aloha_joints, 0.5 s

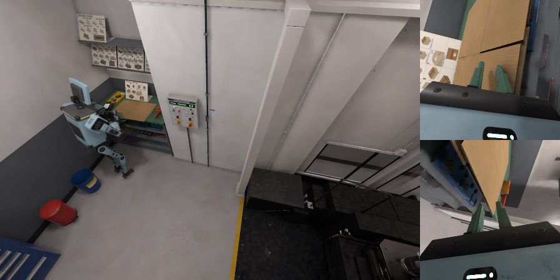R joints 38 10 -77 108 -43 -105 -23, 415 -41 928, 90 -30 -33, 38 13 92, 26. L joints 83 42 -119 116 -22 -58 39, 479 127 902, 85 -33 -41, -49 -17 -86, 25. Torso joints 503. Base. Camera -466 -2109 2589, 55 36 -75, 54 -84 0
[1.445, 0.739, -2.078, 2.033, -0.383, -1.009, 0.680, 0.23, 0.671, 0.171, -1.345, 1.886, -0.756, -1.827, -0.400, 0.24, 0.503, 0.000, 0.000, 0.000]

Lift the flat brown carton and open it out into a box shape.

[1.445, 0.740, -2.081, 2.034, -0.380, -1.006, 0.679, 0.24, 0.649, 0.180, -1.348, 1.669, -0.792, -1.647, -0.215, 0.24, 0.503, 0.000, 0.000, 0.000]
